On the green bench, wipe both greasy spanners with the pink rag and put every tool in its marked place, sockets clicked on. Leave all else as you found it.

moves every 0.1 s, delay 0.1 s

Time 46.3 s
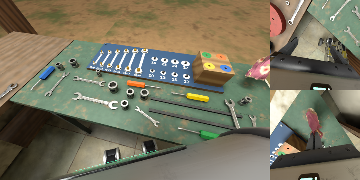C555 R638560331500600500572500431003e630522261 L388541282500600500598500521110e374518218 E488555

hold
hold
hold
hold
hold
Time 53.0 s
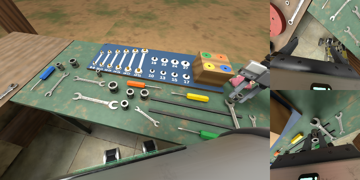C555 R592579299474593473573500431022e631524246 L388542282500600500598500521110e374518219 E488555

R450498521
R453498526
R455499531
R457499534
R459499536
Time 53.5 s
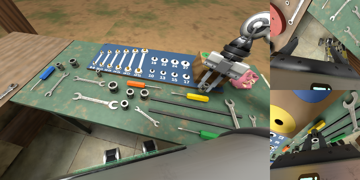C555 R567578313474593473573500431022e626523272 L388542282500600500598500521110e374518219 E488555

R460498537500500500500e475495551 Le501500500
R461498539e472494548
R463498540e469496544
R464499539e467499540
R466500537e465499536
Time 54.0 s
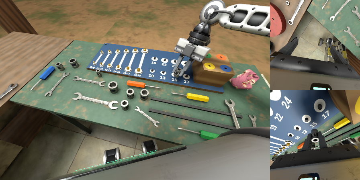C555 R546577334474593472573499431022e610521298 L388541282500600500598500521110e374518218 E488555

R475505527e473500525
R486510516
R496508506
R500503502
hold
